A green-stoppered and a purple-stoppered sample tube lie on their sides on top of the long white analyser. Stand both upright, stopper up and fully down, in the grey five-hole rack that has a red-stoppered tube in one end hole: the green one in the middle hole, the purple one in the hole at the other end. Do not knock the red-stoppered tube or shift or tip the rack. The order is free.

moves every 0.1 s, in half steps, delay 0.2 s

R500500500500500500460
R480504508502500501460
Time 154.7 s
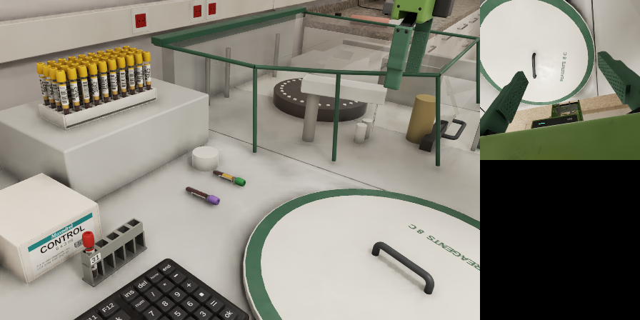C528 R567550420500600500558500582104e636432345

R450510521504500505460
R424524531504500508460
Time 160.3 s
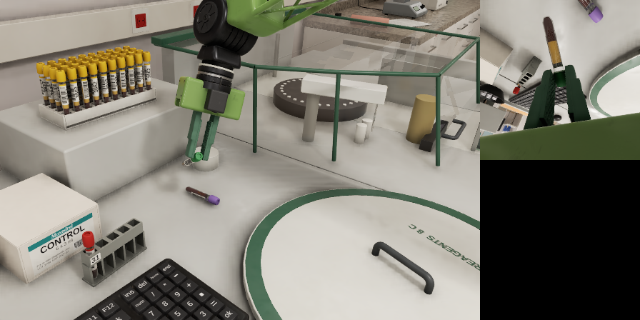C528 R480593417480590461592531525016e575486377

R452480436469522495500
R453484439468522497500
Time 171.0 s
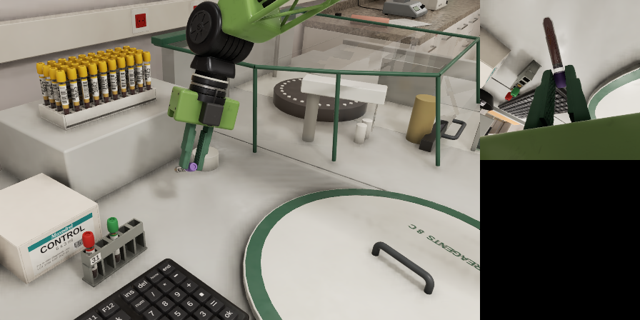C528 R478597414480593470589530535016e574484373

R469478461466524496500
R471478462468522497500
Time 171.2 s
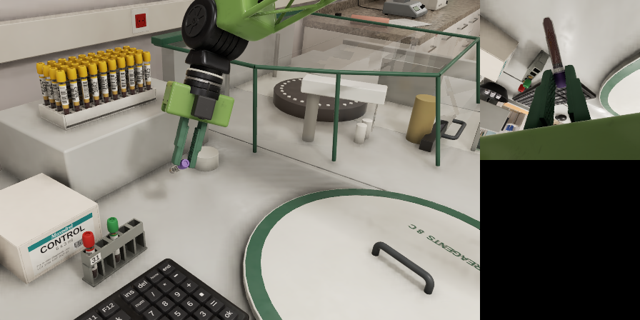C528 R475593411478589461591533524016e573486374

R471480462469522495500
R472484463469524495500
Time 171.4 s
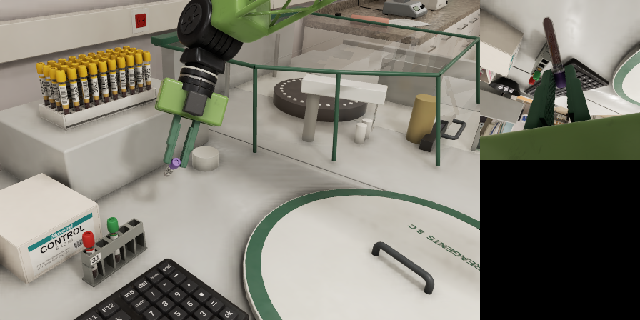C528 R472591406476585452594533511016e571488375

R471486465468524497500
R472490467466524496500
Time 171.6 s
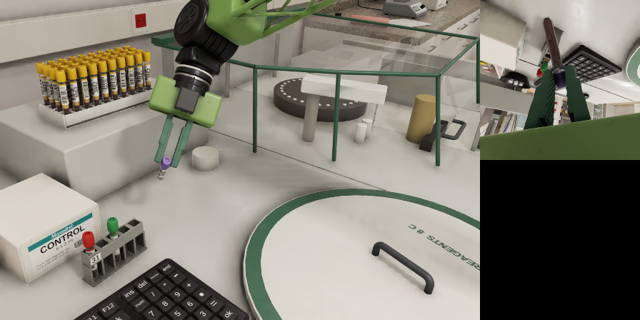C528 R469589402474579445595532500016e570490375

R473492469466522496500
R477494471468522497500
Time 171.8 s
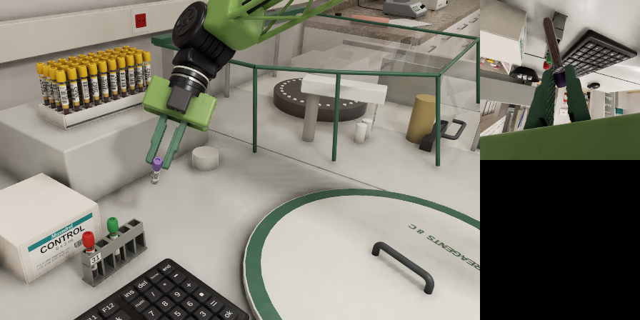C528 R466587398470573439595529488016e570491376

R480494473468524497500
R482496477469524495500
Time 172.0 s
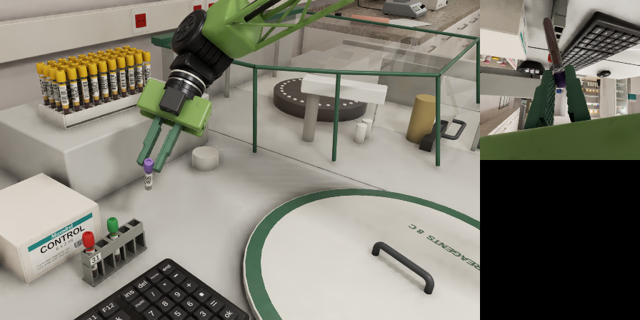C528 R463586395466566433594525477016e568493376

R482502480469522495500
R486504482468522497500
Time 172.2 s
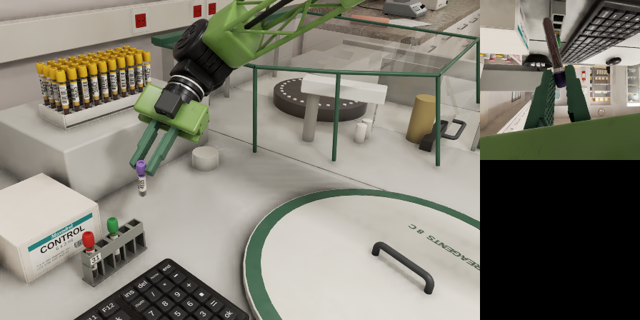C528 R461586392461559429592520466016e568494377

R489506487468524497500
R493508493473520496500
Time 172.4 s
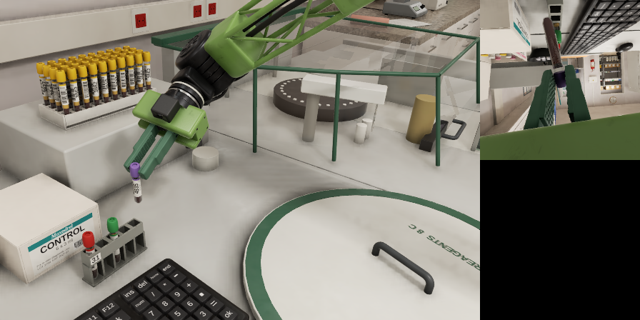C528 R459586390456551426589514456016e568495377

R497508498480516498500
R498504499488510499500
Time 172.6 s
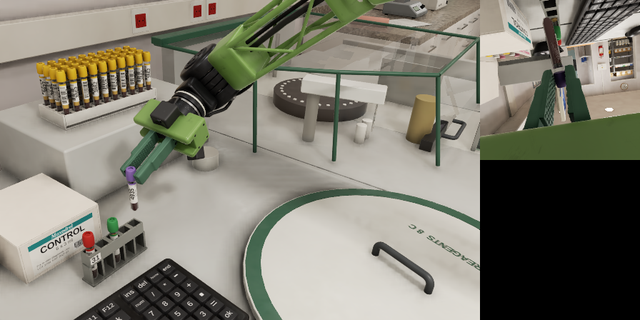C528 R457586388450543425585507447016e567496378

hold
R500500500
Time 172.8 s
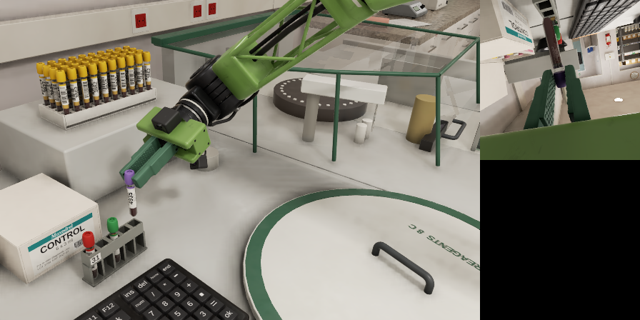C528 R457587388446538425582501442016e567497379

hold
hold
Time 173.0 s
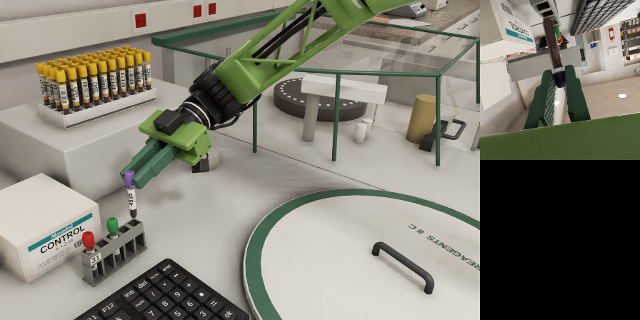C528 R457587388445537425581500441016e568497379

hold
R500508500
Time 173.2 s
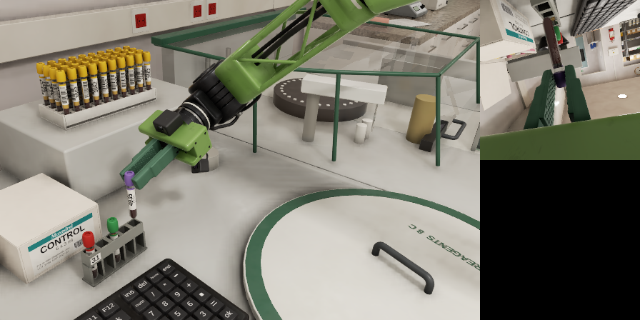C528 R457587388445537425581500441016e567497379

R500516500
R499522502
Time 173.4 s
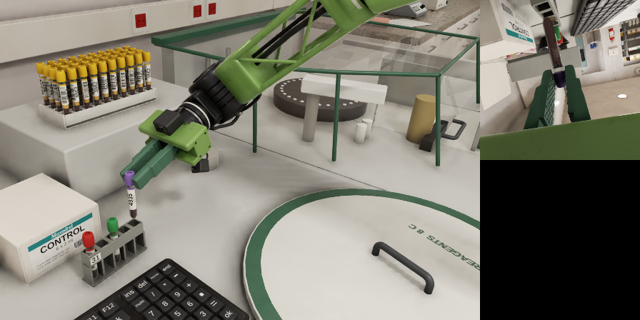C528 R457587388445537425581500441016e567497379

R500526500
R500534500
